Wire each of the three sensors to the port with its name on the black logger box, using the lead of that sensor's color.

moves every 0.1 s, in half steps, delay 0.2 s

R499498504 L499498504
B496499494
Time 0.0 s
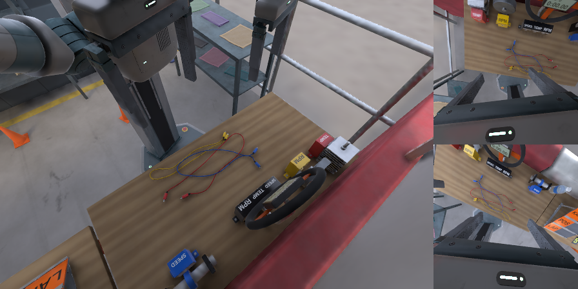C558 R475569313500600500444500417128e398516281 L532592368500600500444500417128e564545444

B486497479
B475494462
L486494502 B469493453
B471493456
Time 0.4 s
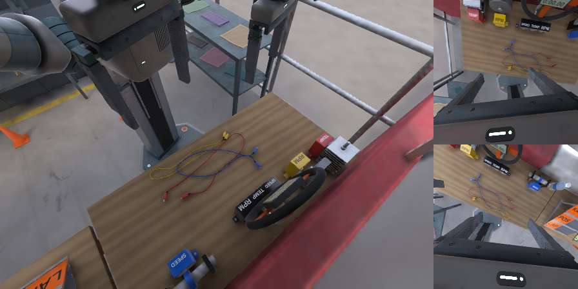C558 R469569312499600500441500419128e392516283 L527592365499600500441500419128e562545441

B480495470
R513502500
hold
hold
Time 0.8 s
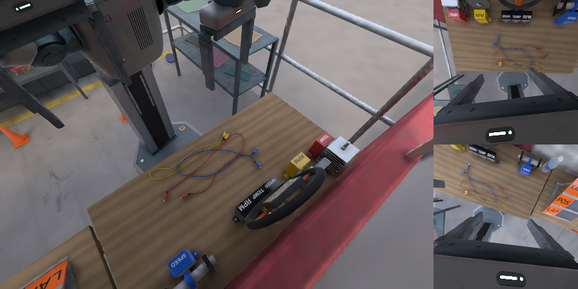C558 R440568312501600500432501427128e363516291 L505590358501600500432501426128e551545427

hold
hold
hold
hold
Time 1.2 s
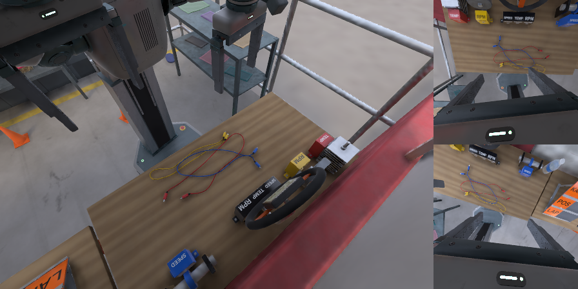C558 R446569311499600500432500426128e364516291 L510592357499600500433500426128e552545428

hold
hold
hold
hold
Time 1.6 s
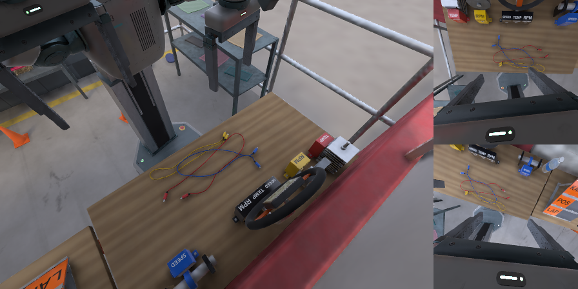C558 R444569312500600500432500426128e363516291 L508591357500600500433500426128e551545427

hold
R499508504498504499500 L503498512e503496510
R504522501498512499491 L515498524e508488529
R511546499498524499500 L533500546e513474558
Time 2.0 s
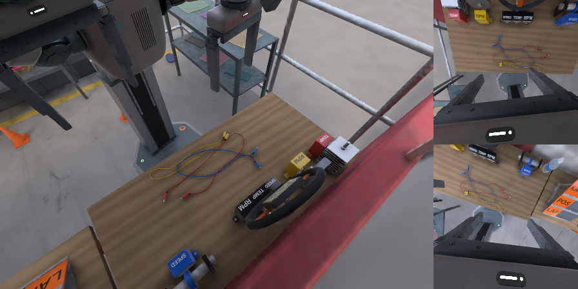C558 R444569312500600500432500426128e363516291 L508592357500600500433500426128e551545427

R516570499497534498488 L549498568e521478584
R521600499495548496500 L566498591e530494606
R525622497494560495488 L577498607e534512620
R529640495492568497500 L583498615e533522628
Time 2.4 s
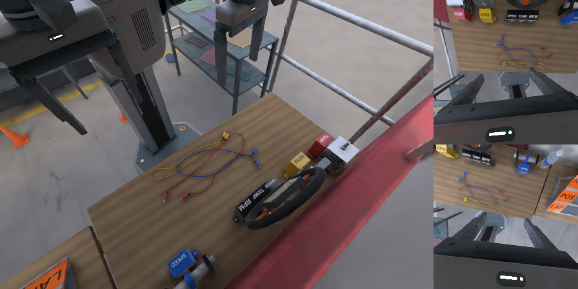C558 R446578311501600499422500437107e364517290 L514592365500600500433500426128e553541436

R530648493492572497488 L587500617e526526631
R530652493491574495500 L585500619e517526632
R528652494491576495487 L582498616e505510635
R526652492490576497500e589560470 L574498607e497508622
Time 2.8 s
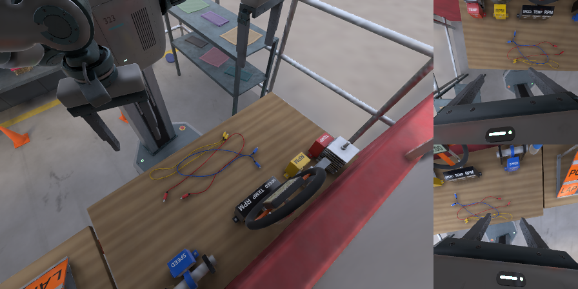C558 R451602309501600494404499473083e369521288 L529592384500600500433500426128e559544458

R525654494490576500488 L563496592e495510602
R526654492490574500500e598596464 L547498567
R527654491492574501488e596602470 L533498543
R525654491492576501500 L516500522
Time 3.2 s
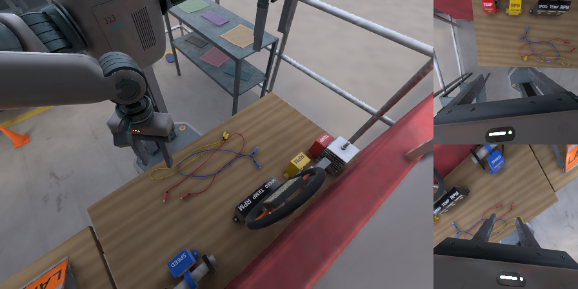C558 R456629308497599488402499518058e384529283 L541592402500600499432499426128e559546480

R523654493492576501488
R524650495490574503500e584622489
R522642494492570504493
R518624496495562504500
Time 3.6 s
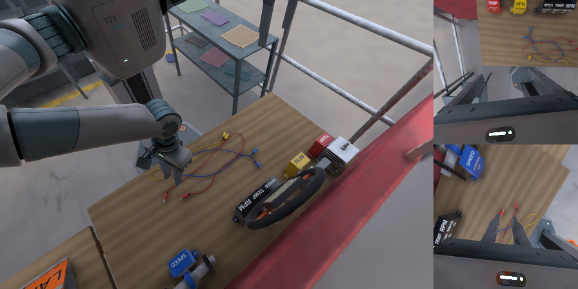C558 R461656306489598486419499559034e401546280 L545592406500600500433500426128e559548486

R515602497496550502500
R511572499496536502500
R507546500497524500500
R503524500
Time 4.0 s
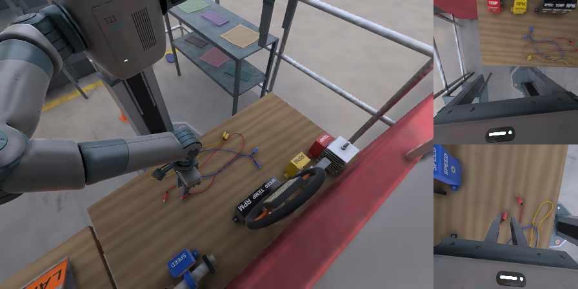C558 R465677306482598488445500583027e412564279 L545592406500600500433500426128e559547486

R500510500500506500497
R498500499500502500497
hold
hold
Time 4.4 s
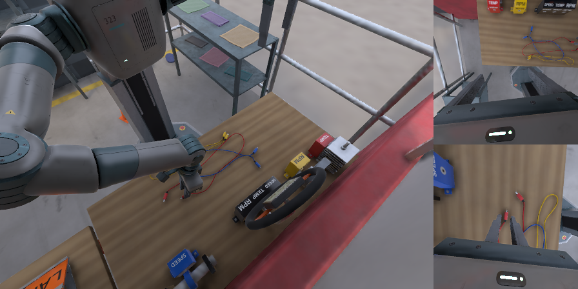C558 R465682306480597489452500588024e415569280 L545592406500600500433500426128e559547486

R497498500
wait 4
L496496502
R496496502
hold
hold
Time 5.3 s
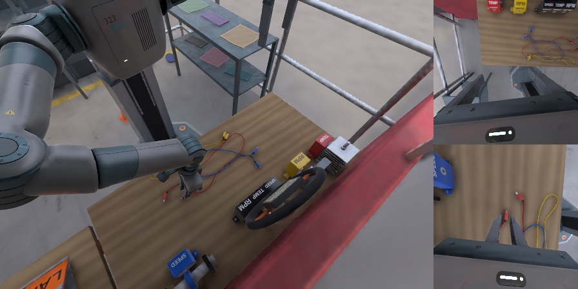C558 R465681305480597489452500588024e415569280 L545592406500600500433500426128e559547486

hold
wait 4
R497510500
R497524500
R497544500
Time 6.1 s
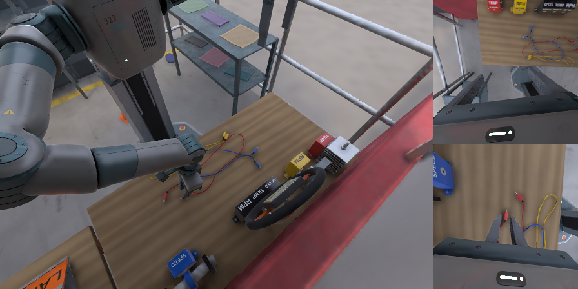C558 R465681306480597489452500588024e415569280 L545592406500600500433500426128e559547486

R497556500
R497552500
R497540500500500497500
Re500522500
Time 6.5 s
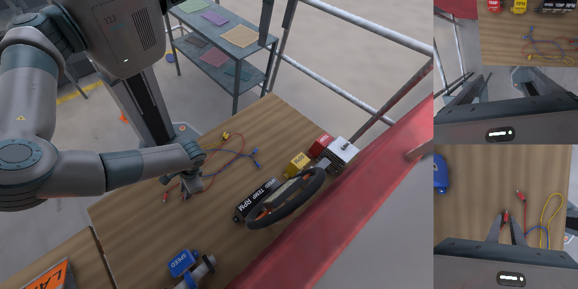C558 R465687306480597489452500588024e416573280 L545592406500600500433500426128e559547486

R497508500500500497476
hold
R498498499500500500500 L497496500
hold
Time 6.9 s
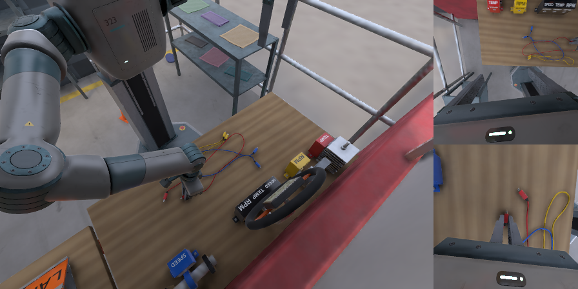C558 R465693306481598489452500588012e416578280 L544592406500600500433500426128e559548486

R497496500
R499486502
R500470503500498500500
R510448503500488500500
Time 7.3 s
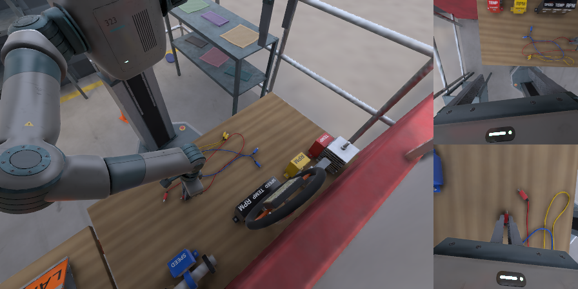C558 R465692305481598489452500588011e416578280 L545591406500600500433500426128e559548486

R522432507500476500500
R544434511500456500500
R562448518500438500500
R577470521500424500500
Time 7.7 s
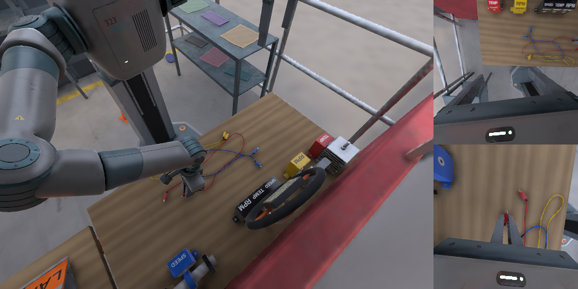C558 R467686306482598488447500585011e416573280 L544591406500600500433500426128e559548486

R586486523500418500500
R587496524500416500500e566496533
R587500524498414499500e560494534
R586500526498414499500
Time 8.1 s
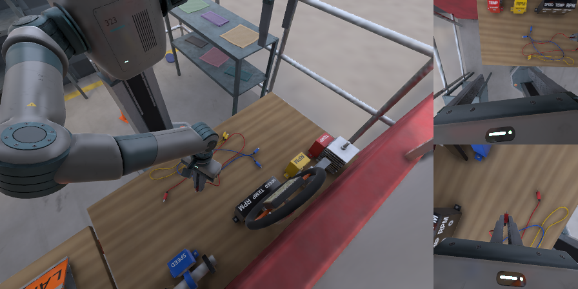C558 R481679310489598481414500551011e424569284 L545592406500600500433500426128e559548486

R586502526498414499500
R590498524501414498500
R593500521501414498500
R595504515501416498500
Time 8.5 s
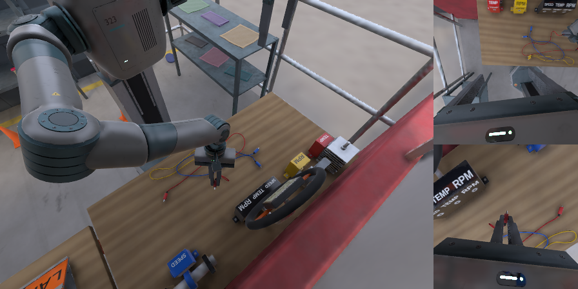C558 R494679313498597477400500509011e435568290 L545592406500600500433500426128e559548486

R597506509498420499500
R592510492498432499500e536520525
R581514479498448499500e529524522
R562514469500468497500e519526515
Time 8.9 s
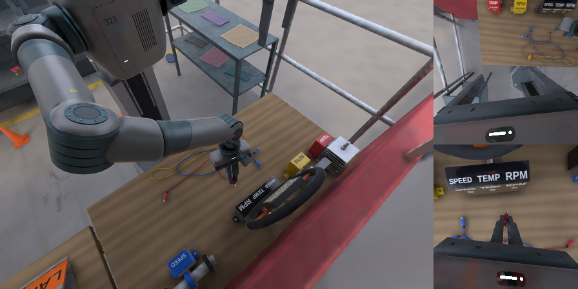C558 R513680316510598480411500455011e441570294 L545591406500600500433500426128e559548486

R540514470e511528509
R519504479e506516505
hold
R500498497500500500500
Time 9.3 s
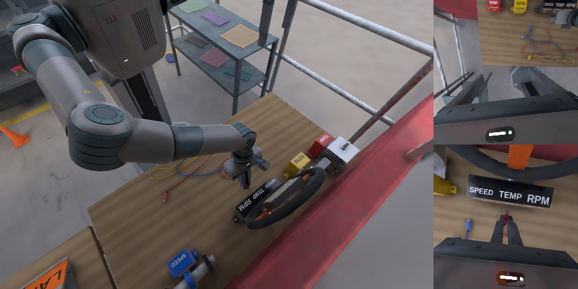C558 R524683311514597482421500439011e445574297 L545592406500600500433500426128e559547486

hold
hold
hold
hold
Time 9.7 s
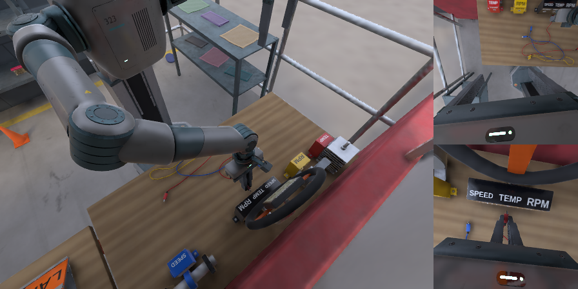C558 R524683311514597482421500439011e445574298 L545591406500600500433500426128e559547486

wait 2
R499498494
R503498490
R505498486
R505498486
R507498488
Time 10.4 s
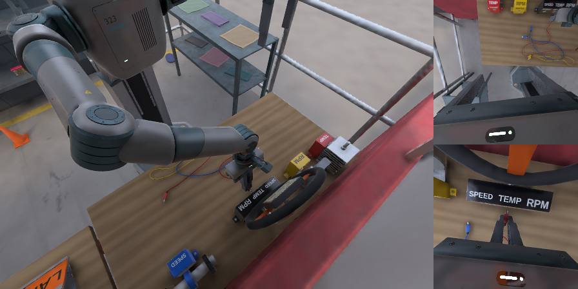C558 R525683310514597482421500439011e445575298 L545592406500600500433500426128e559547486

R507498488
R508498486
R511496483
R511496479
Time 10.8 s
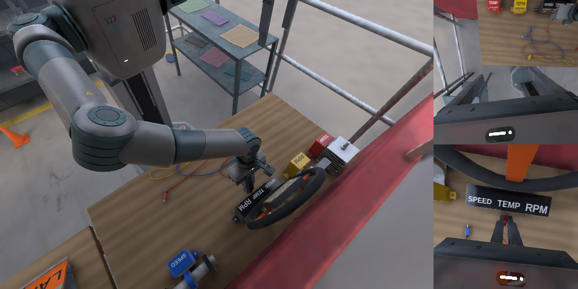C558 R526683308513598483421500439011e446575298 L545592406500600500433500426128e559547486

R514498478
R513498477
R511498483
R505498491
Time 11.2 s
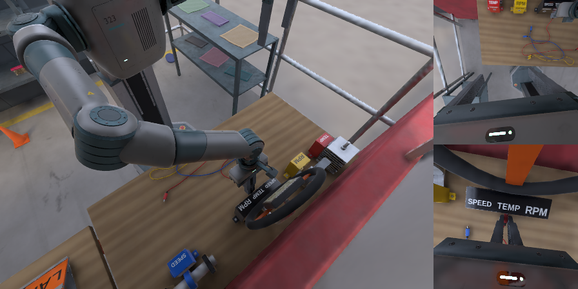C558 R527683307512598484421500439011e446577298 L544591407500600500433500426128e559547486

R499498494
hold
R498496496
hold
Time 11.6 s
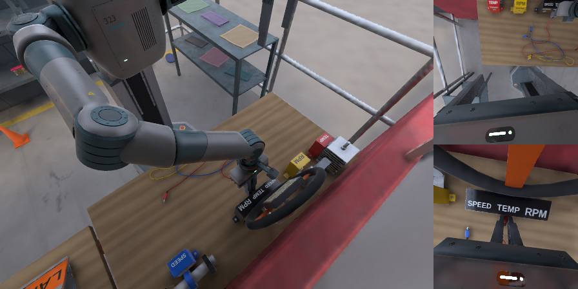C558 R527683306513598484421500439011e446577298 L544591406500600500433500426128e559547486

hold
hold
R498496499498500499514
R496496502
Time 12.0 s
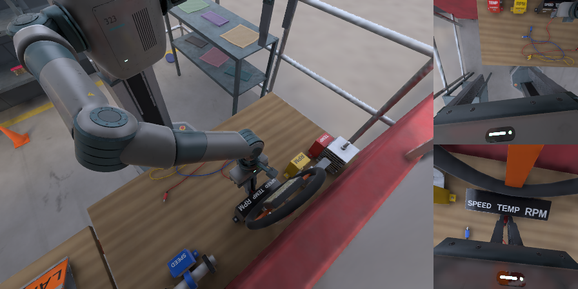C558 R527683306513598483421500439011e446576298 L545592406500600500433500426128e559547486

R495488504
R491478508
R487462520
R485452536
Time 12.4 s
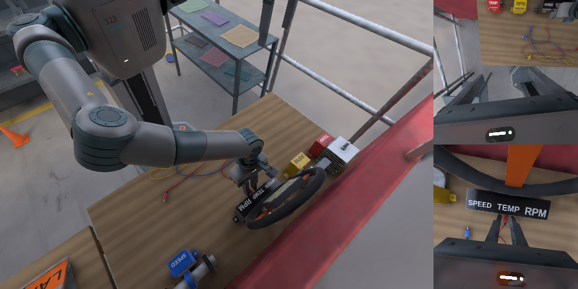C558 R527682307513598483421500439025e446576298 L545592406500600500433500426128e559547486

R496458560500498500500
R515476582
R538500602500498500500e562504558
R553518611500498500500
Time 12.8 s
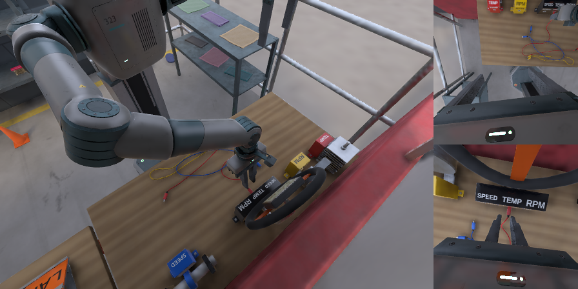C558 R526675314514597482421500438025e445570298 L544591406500600500433500426128e559547486

R557528607
R552528593500498500500
R538520569
R523512545
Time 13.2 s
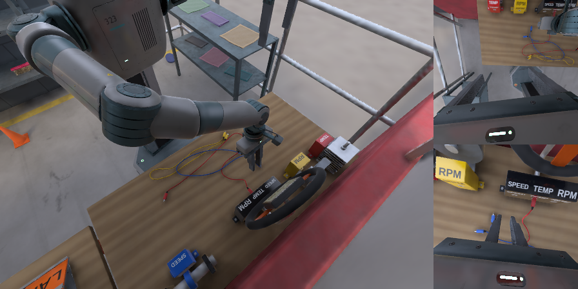C558 R534678330514598482422500438025e456572309 L545592406500600500433500426128e559548486

R510504523
R503502510
hold
hold
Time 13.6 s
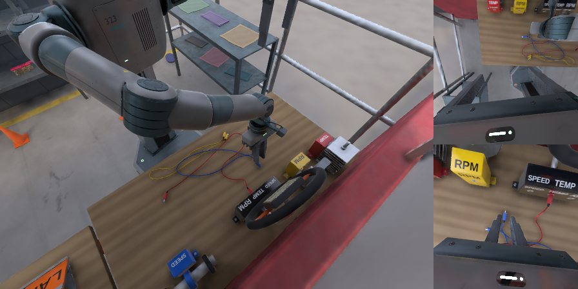C558 R539681339514598482422500437025e463576316 L545592406500600500433500426128e559547486

R497498500
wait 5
R497508500
R498522499
R498542499
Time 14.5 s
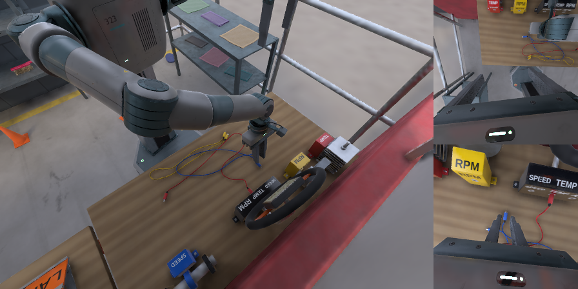C558 R540681340514597483422500437025e463576316 L545592406500600500433500426128e559547486

R498554499
R497550500
R497538500
R497518500
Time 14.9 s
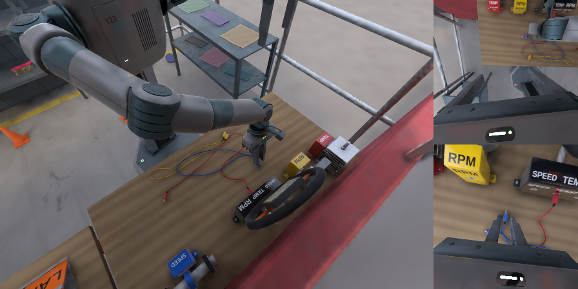C558 R540687339514598483422500437025e463581317 L545592406500600500433500426128e559547486

R497508500500498500475
hold
hold
hold
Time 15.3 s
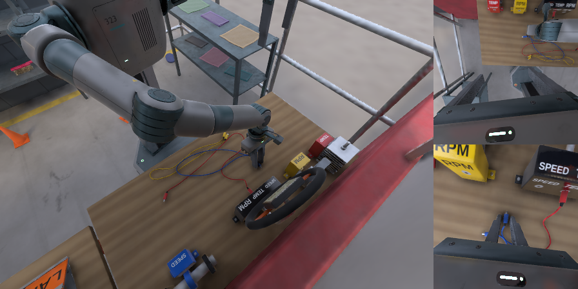C558 R540692340514598483422500437025e464584318 L545592406500600500433500426128e559547486

R497496500
R495484504
R490470503
R476448499
R456436489
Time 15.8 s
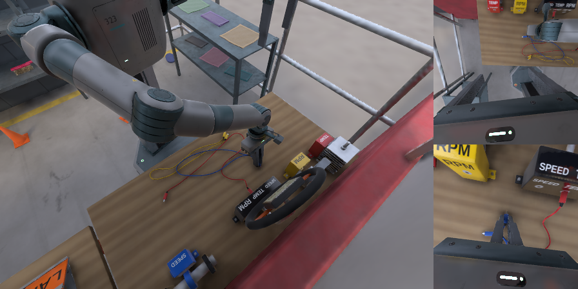C558 R540691340514598483423500437011e464584318 L545592406500600500433500426128e559547486

R426436461
R400448436500502500500e429442418
R385468414e411450409 Le501500498
R378482406e403462410
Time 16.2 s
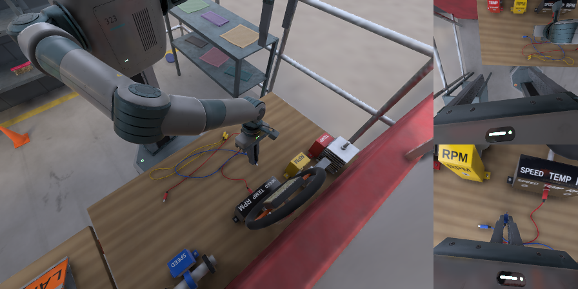C558 R532682336514597482423500437011e459576312 L545592406500600500433500426128e559547486

R376496402e395474414
R378496399e393482420
R378498399
R377500401502502501500e370514423
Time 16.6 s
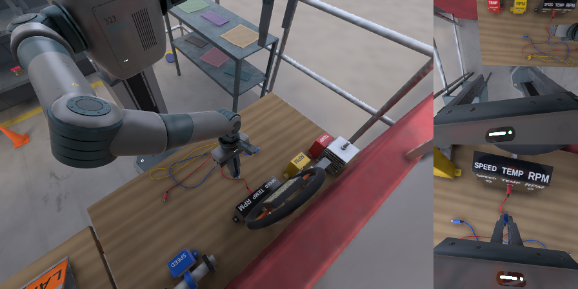C558 R511679320515597482422500437011e443568296 L545592406500600500433500426128e559547486

R377502401e361518428
R377502398
R381500399e353520448
R383500400e353526458
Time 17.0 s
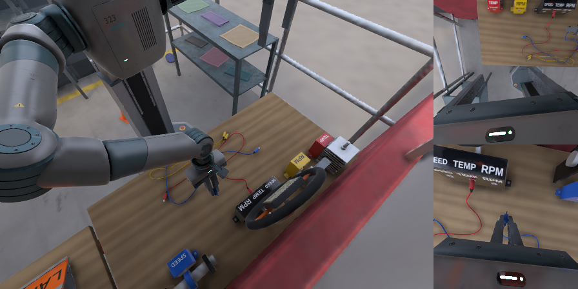C558 R491679303514597483422501438011e420567282 L545592406500600500433500426128e559547487

R389502402499502502500e365522469
R396504402
R410504403e387520486
R422506405e402524493
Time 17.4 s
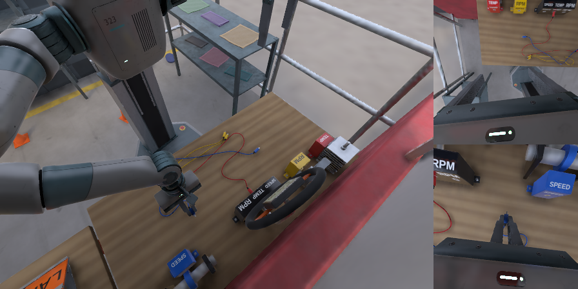C558 R471679285514598483422501438011e394571274 L544591406500600500433500426128e559548486

R442510405e427520497
R462514408e460514500
R488512427
R505510451
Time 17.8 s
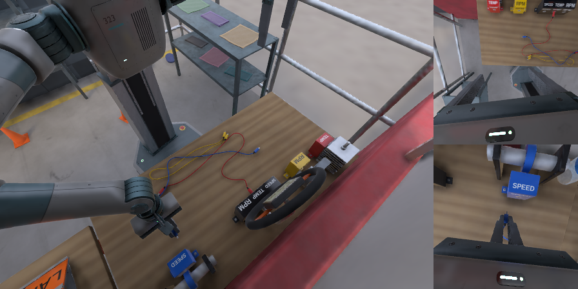C558 R459681269514598483421500438011e376574272 L544592406500600500433500426128e559547486

R509506475
hold
hold
hold
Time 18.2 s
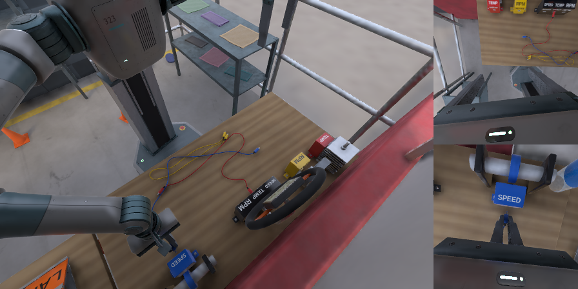C558 R459683260513598483421500438011e375575272 L544591406500600500433500426128e559547486

hold
hold
hold
R500498503
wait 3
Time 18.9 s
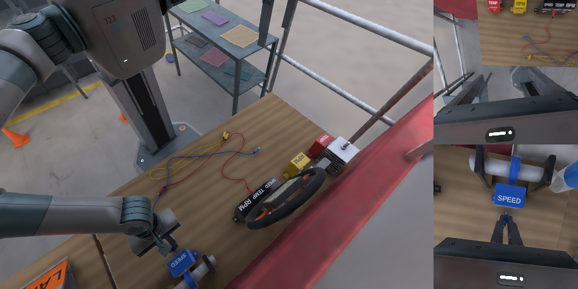C558 R459683260514598483421500438011e375575272 L544591406500600500433500426128e559547486

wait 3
R502496497498502499500
R506496492
R509496489
R509498489
R509498489
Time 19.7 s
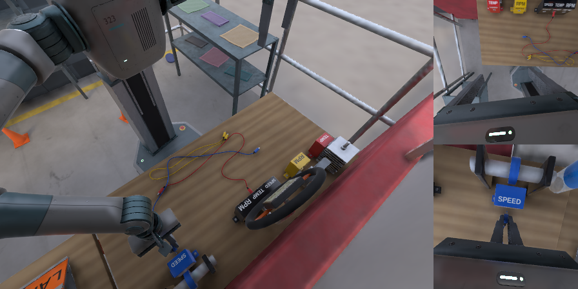C558 R460683259514597482421500439011e376575272 L544591406500600500433500426128e559547486

R509498489
R510496487
R511496486
R515496481
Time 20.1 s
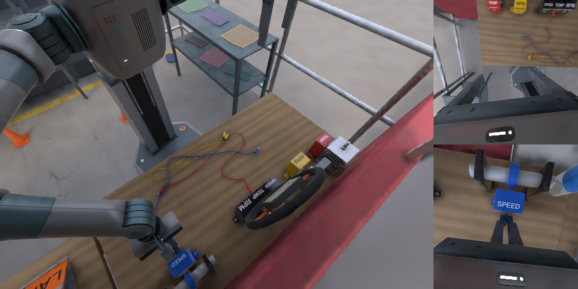C558 R461683258514597482421500439011e377575272 L544591406500600500433500426128e559547486

R516496479
hold
hold
R505496491
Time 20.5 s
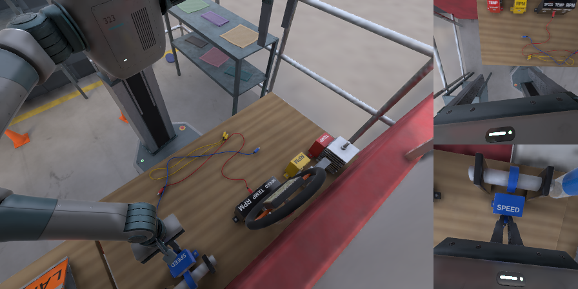C558 R462683256513598483421500439011e379576272 L544591406500600500433500426128e559547486

R501496496
hold
R502496497
R502496497
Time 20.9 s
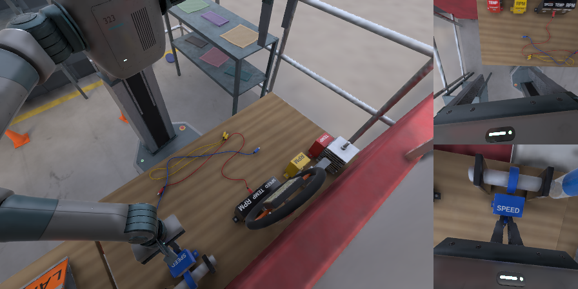C558 R462683256513598483421500439011e379576272 L544591406500600500433500426128e559547486

hold
hold
R500496500498500499514
R499494502 L497500500500500500496
R496484505 L498508496500496500500
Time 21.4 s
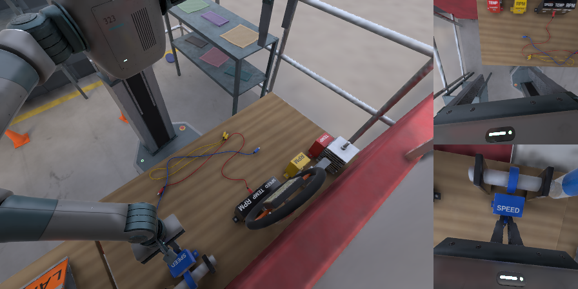C558 R462683256513598483421500439011e379576272 L544591406500600500433500426128e559547486

R489472511 L496518489498488499489
R471448521 L494540478497478498500
R450426529498498499500e438462502 L494562465496466495482
R416412527500496497500e403456508 L493588450495452494500
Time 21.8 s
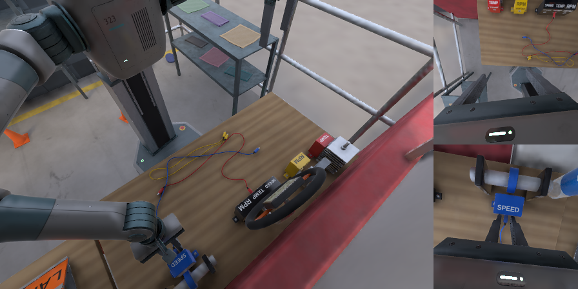C558 R462681256513598482421500439025e378575272 L544593405500600500434500424113e559548486

R389410520501494498500 L492608435495440491483
R369416510502492501500 L490624427495432491500
R362422505502492501500 L491632423496430489483e514540413
R368432502502492501500 L493634421496428489500e510540399
